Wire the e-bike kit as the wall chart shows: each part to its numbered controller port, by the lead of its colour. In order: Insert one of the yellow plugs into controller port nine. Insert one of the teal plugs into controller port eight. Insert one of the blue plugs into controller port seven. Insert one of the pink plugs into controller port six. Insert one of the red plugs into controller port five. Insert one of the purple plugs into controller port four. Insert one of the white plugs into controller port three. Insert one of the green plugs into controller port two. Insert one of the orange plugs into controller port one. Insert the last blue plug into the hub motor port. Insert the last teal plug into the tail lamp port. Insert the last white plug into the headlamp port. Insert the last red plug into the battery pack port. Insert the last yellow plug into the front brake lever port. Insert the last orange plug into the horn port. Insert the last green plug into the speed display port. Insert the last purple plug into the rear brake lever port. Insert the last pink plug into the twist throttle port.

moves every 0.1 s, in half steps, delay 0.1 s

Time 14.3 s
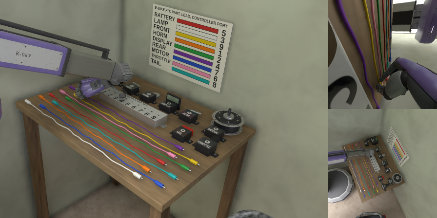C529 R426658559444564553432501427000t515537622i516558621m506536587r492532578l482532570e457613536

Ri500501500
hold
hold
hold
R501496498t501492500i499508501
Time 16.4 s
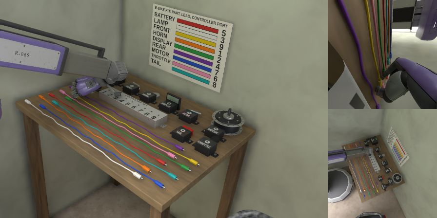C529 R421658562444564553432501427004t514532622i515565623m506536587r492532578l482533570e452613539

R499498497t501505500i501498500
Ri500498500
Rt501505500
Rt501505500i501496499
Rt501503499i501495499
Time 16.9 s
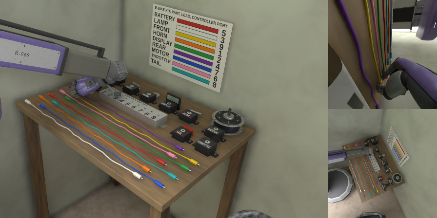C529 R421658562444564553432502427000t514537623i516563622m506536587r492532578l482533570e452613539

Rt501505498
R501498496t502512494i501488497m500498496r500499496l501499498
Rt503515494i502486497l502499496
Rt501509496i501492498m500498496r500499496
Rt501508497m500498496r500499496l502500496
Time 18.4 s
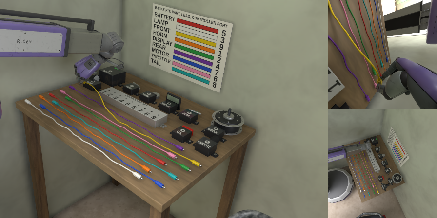C529 R430636557467575557441531425000t515538622i516560622m507532573r492529566l483530557e446585532

R565438462503494440500t502517493i502485496m500501498
R572446458499494439500t503518492i503483495m500500498
R579452456496494440500t503519491i503483494
R584458454494494439500
R589464451490494438500t503519492
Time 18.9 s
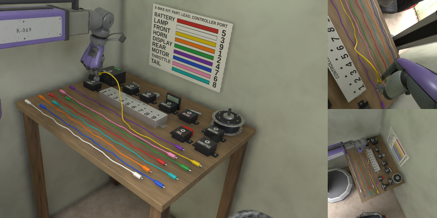C529 R449622548504582556468555423000t514539621i517561622m507532570r492528564l483530556e438564522

R594472448485492441500
R599478448481492441500
R603488447477490442500
R601498446473490445500
R603512447468488450500
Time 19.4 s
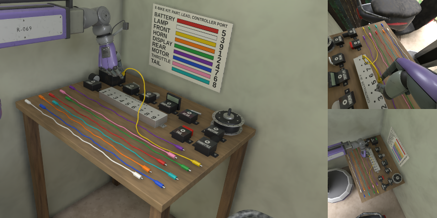C529 R474616535540579547503550414000t514539621i516561622m507532570r492528564l483530556e435562516

R603526447463486452500
R598542452459482457500
R588560455455480463500
R568572465459482472500
R548578475467488485500
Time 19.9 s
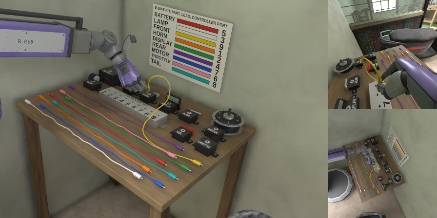C529 R499626523562573530529514406000t514539621i516561622m507532570r492528564l483530556e441579514

R528572486478494495500
R515562492487498502500
R506542496
Rt502516493i502483495
Rt502514494i502485496
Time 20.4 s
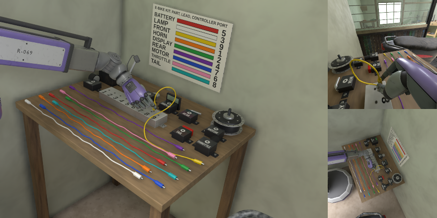C529 R504641520563575522534500406000t514539621i516561622m507532570r492528564l483530556e446597516

Rt501508497i501491498
Rt501507498i501492498
hold
hold
hold
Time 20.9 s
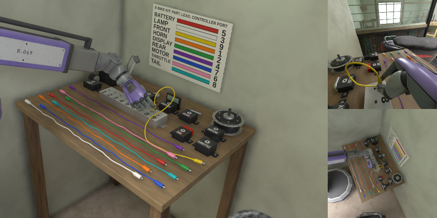C529 R504641520563575522534500406000t514538622i516561622m507532570r492528564l483530556e446597516

hold
hold
hold
hold
hold
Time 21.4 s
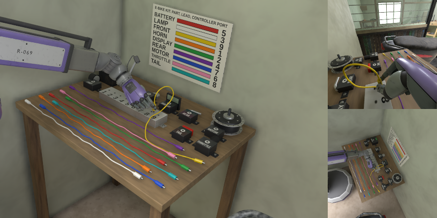C529 R504641520563575522534500406000t514538622i516561622m507532570r492528564l483530556e446597516

hold
hold
hold
hold
R501506503
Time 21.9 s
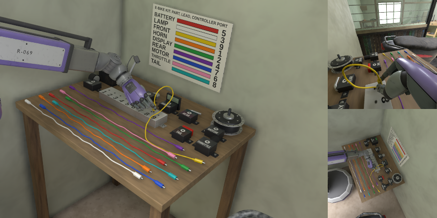C529 R504641520563575522534500406000t514538622i516561622m507532570r492528564l483530556e446597516

R502512507
R504514508
R505512504t502509496
R516508497
R527502488
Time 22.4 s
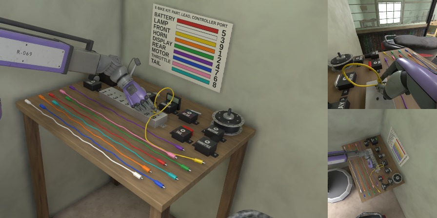C529 R505644522563575522534500406000t514538622i516561622m507532570r492528564l483530556e446600517

R533498483
R530498484
R515498499
R498498512
R488496517
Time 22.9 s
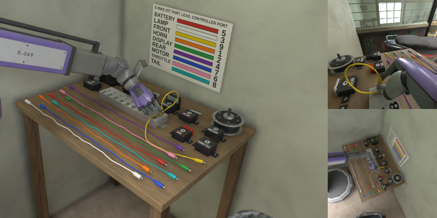C529 R511644520562575522534500406000t514538622i516561622m507532570r492528564l483530556e452600516

R489496515
R493498508
hold
hold
hold
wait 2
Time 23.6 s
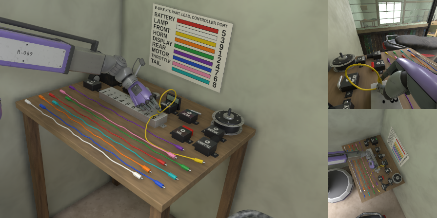C529 R509644523563575522534500406000t514538622i516561622m507532570r492528564l483530556e451600519

R502500492
R504500487t501508497
R502502488
R496502494
R489502501
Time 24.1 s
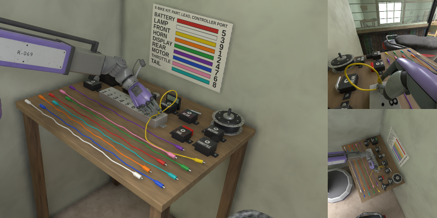C529 R510645521562575522534500406000t514538622i516561622m507532570r492528564l483530556e451601517

R486500506
R485498508
R487498508
R489498509
R493498508
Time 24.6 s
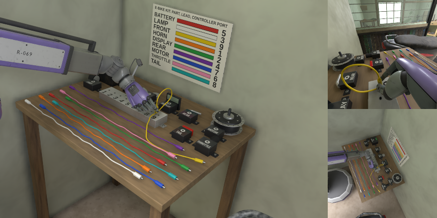C529 R506645523563575522534500406000t514538622i516561622m507532570r492528564l483530556e448601519

R503498503
R514498496
R518496491
R516496490
R511496493
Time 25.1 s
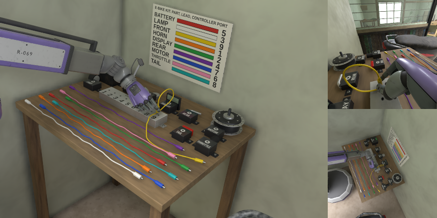C529 R508644523562575522534500406000t514538622i516561622m507532570r492528564l483530556e449601519

hold
hold
hold
hold
hold
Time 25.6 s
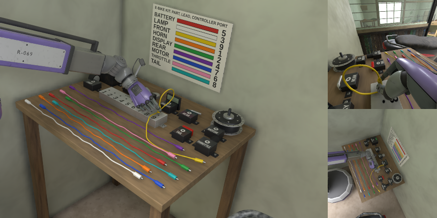C529 R509644523563575522534500406000t514538622i516561622m507532570r492528564l483530556e451600519

hold
hold
hold
hold
R501500496505500504500t501509497i501490497m500500501
R502502494509500505500t502511496i502487497
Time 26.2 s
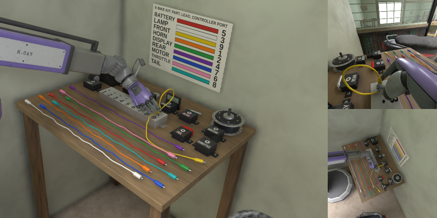C529 R509644523562575523534500406000t514538622i516561622m507532570r492528564l483530556e451600519

R500502494t502512496
R499506497
R501506498t502513495m500500499
R501506498
R501506498t502516494i502488497
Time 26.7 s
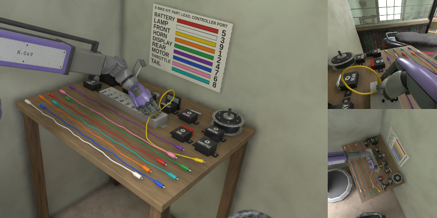C529 R509646522561575525534504406000t515537622i516559622m507532570r492528564l483530556e451600517

R501508498t502519492i503485495
Rt502522491i503482494
Rt502524489i503479492
Rt502526487i503476490
Rt503528485i504473488
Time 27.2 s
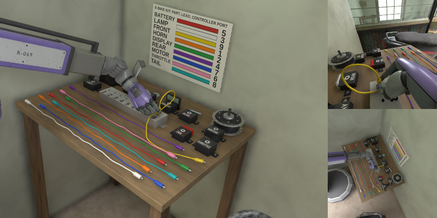C529 R509646522561575525534504406000t516538622i518559622m507532570r492528564l483530556e451601517

hold
Rt503528486i504473489
hold
hold
hold
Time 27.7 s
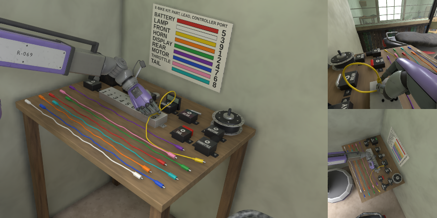C529 R509646522561575525534504406000t515538622i516559622m507532570r492528564l483530556e451601517

R500506500501502503500
R500510500
R502510501
R502510501
R502510501
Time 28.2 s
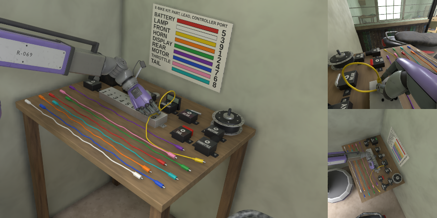C529 R509647522561575525533505406000t516538622i516559622m507532570r492528564l483530556e451601518

R502512501
hold
R502512501
hold
R502506501
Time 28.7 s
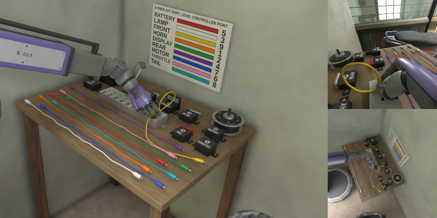C529 R509648522561575525533505406000t516538622i516559622m507532570r492528564l483530556e451602518

hold
hold
R503498499t500519492i503482494
R503496499t500505499i501496499r500500499
Rt501500500i500501500r500500501
Rt501500500r499500500
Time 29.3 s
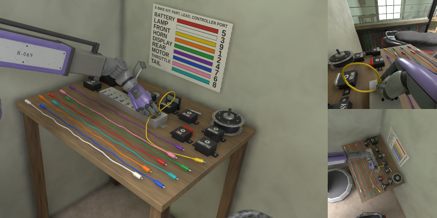C529 R509648522560576525533505406000t515537622i516560622m507532570r492528564l483530556e451602517

Rt501499499r500500499
Ri499500500r500500499
Rt501497499i500503500
Rt500492500i499507501m500501507r500500503l500500502
Ri499506501l500501508
Rt499495500i499502500m499503512r499502509l500500507
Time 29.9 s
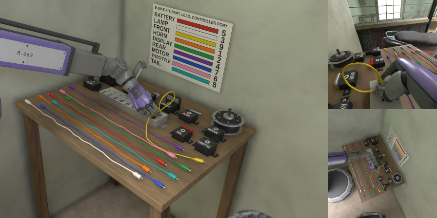C529 R510648522560576525533505406003t515531622i515566623m507533573r492528566l483530558e452602518

Rt500499500i500499500m499502508r499501506l499501509
Rm499502505r499501505
Rm500501503r500501503l500501505
Rm500501503r500501503
R499498497t500501500i500498500m500501504r500501503l500501503
R490492493t500503499i500496499r500501501l500501502
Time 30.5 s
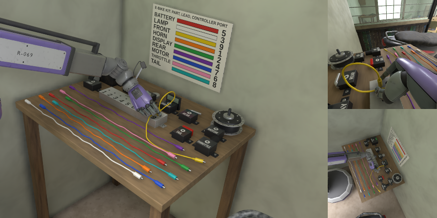C529 R510648522560576525533505406007t515528622i515567623m506535584r492530576l482531568e452602517

R478484489t501509498i502490499m500499499r500500498l501500499
R471466486t500501500i500499500m500500501r499500500l500501501
R469452486t501506498i501494499m500500499r500500499l501500500
R478464489t499496502i499505501m500501501r500500501l500501502
R491486495t499496501
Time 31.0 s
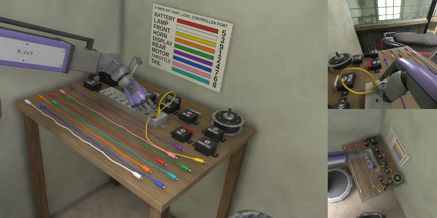C529 R504642520560576525533505406000t516534621i516561622m506536586r491531578l482532570e447596515

hold
Rt500498500
R501498498
R480484502506500502500t500504500i500496499
R443458509513500506500t500505500i501495499
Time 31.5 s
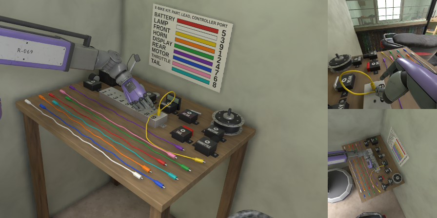C529 R503640520560576525533505406005t515530622i515565623m506536586r492531578l482532570e446595514

R414450514522506517500i500498499
R400460518528516532500t500504500
R402478519530524543500t500501500i500500501
R403488519530524550500t501505498i500501500m500500499r500500498l501500499
R404492517527524553500t500500501i499508501m500500501r500500499l501500500
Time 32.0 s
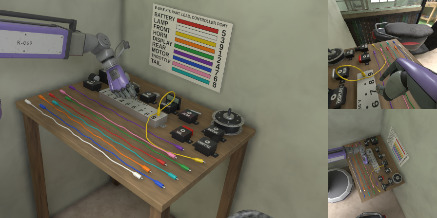C529 R483631524549580534520528406000t515536622i516561622m506536586r492531578l482532570e435580513

R406494518525522554500t500501501i499505501
R406498518524520556500i500499500m500500501l500500501
R410502519521516559500i501495499
R410504517520514561500i501495499
R412506518516514562500
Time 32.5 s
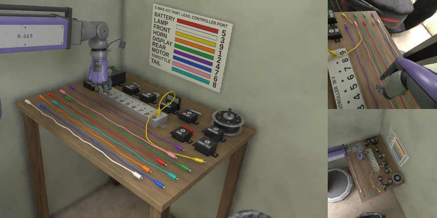C529 R458631529518587546485548414000t515537622i516563622m506536587r492531578l482532570e435571511

R413510516513512563500
R419512516513510565500t500503499i500502501
R422514515511508564500t502514494i501494499m500499497r500499497l501500498
R422518515509506564500t500499500i499507501m500500499r499500500l500500501
R424522515508506566500i499504501
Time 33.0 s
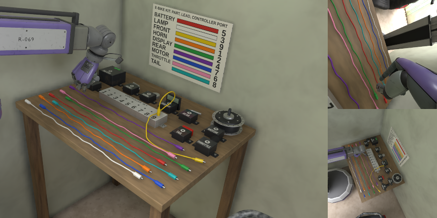C529 R435633534478580555452541422000t516541621i516561622m506536587r492531577l482532570e440576510

R428524515506504565500i499502500m500500501r500501501
R430530515505502563500i500498500
R430536515504500560500
R438542511499498548500i500498500
R451548509497494530500
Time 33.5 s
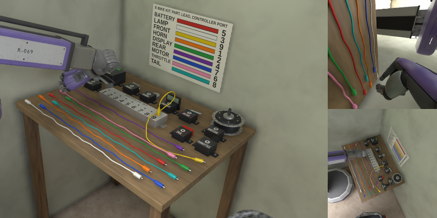C529 R413641539441554560434510426000t515537622i516563622m506536587r491532578l481532571e444601513

R468542507496494513500t500503499
R487522502t501513495i502487497m500499497r500499497l501500498
Rt499500500i500499500m500499500r500499500l501501500
Rt499497501i500501500m500500501
R501500498i499504501m500500501r500500501
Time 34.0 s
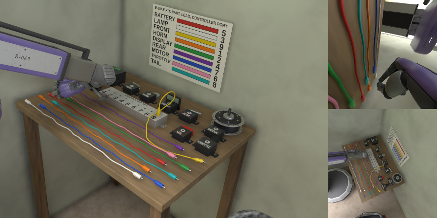C529 R407647540434550557436502423000t516542620i517555621m506536586r491531577l482532570e442608516

Ri500501500l500500501
hold
R503512497
R508534496
R509548497
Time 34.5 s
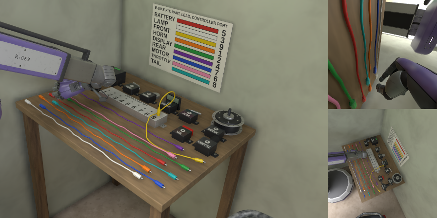C529 R408649540434550557436502423000t515537622i516559621m506536587r492531579l482532571e443609516

R507546498
R503532499498500499500
R501520498
R501508498
hold
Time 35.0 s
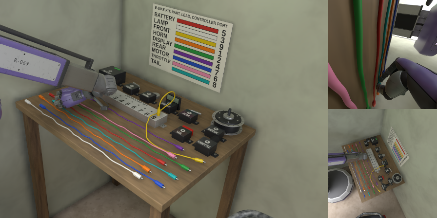C529 R409658539434550556436501423000t515537622i516559621m506536587r492531579l482532571e444617517

R499500497
hold
hold
hold
R500498500t500495500i499505501
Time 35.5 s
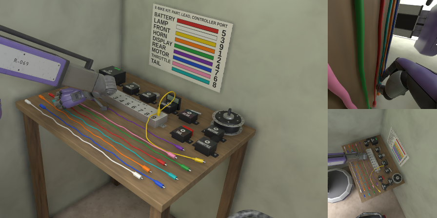C529 R409658539434550556436501423000t515537622i516559621m506536587r492531579l482532571e444617517

R500496500t500493500i499508501
Ri499508501
Rt500496500i499503500
R490498505
R479498512i500499500
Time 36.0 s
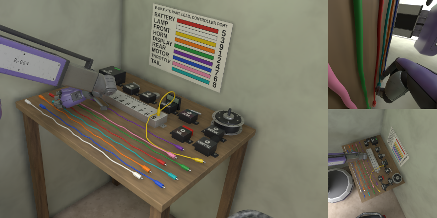C529 R408658540434550556436501423005t515531622i515566622m506537587r492531579l482532571e444617517

R474498517
R476500517
R484502512
R493504502
hold
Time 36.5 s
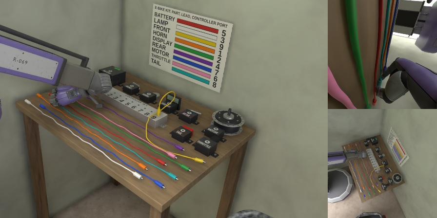C529 R403658543434550556436501423006t515530622i515565622m506536587r492531579l482532571e439617520

hold
hold
Ri500502500
Rt500504500i500501500
R500500500t500505500
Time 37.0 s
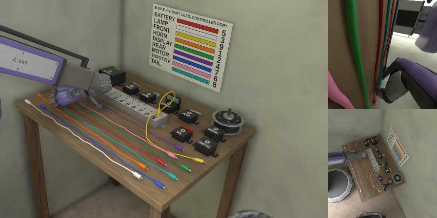C529 R403658543434550556436501423005t515531622i515565622m506537587r492531579l482532571e439618520

Rt500505500
Rt500504500
Rt500504500
Rt500504500
Rt500504500i500505501
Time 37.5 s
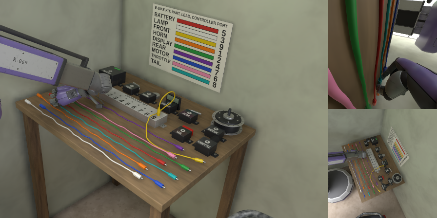C529 R403658543434550556436501423000t515537622i515565622m506537587r492531579l482532571e439617520

Rt500504500
Rt500504500
Rt500505499i500504500
Rt500505499
Rt500505499
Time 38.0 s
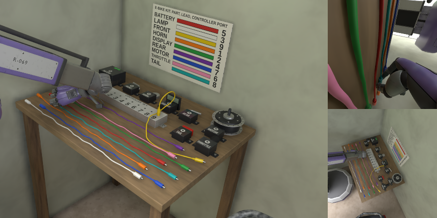C529 R403658544434550556436501423000t515540623i515568623m506537587r492531579l482532571e439617520

hold
Rt500505499
hold
Rt500505499
R499498496t499506499
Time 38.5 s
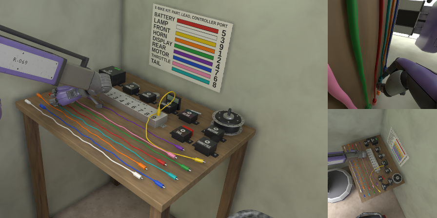C529 R403658544434550556436501423000t516541623i515568623m506538588r492531579l482532571e439617520

hold
hold
Rt500506497i501493499r500500499l501500500
Rt501515493i502483497m500498496r500499496l501499497
Rt499505499i500496500m500498499r500500499l501500500
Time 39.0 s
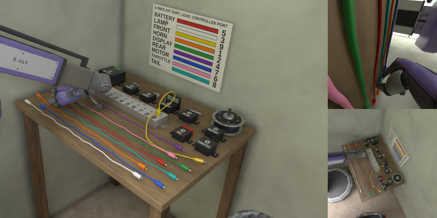C529 R403658543434550556436501423000t516542623i515567623m506538588r492531578l482532571e439617520

Rt500509496i501494499m500498498r500500499l501500500
R503488499503500499500t501518491i502485496m500498496r500499497l501500498
R503470499505500497500t503525486i504476493r500499496l501499496
R509446497507500490500r500499496l502499496
R519424493511498478500t502523488m501498496r500499496l502500496
